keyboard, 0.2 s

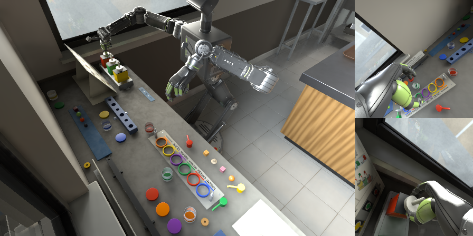R -514 820 1412, -1 100 2, -37 -2 93, 39, tips 16 22 124, 24 76 125, 7 76 125, -10 43 56, -22 41 51. L 7 615 717, 0 100 -1, 84 1 54, 59, tips 15 -10 124, 24 -84 126, 7 -84 125, -10 -40 66, -21 -39 59. Base. Camera 962, 0 73 68, 100 -1 0

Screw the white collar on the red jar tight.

R> a1 f1 s1 e2 x15 L> a1 f1 s2 x1
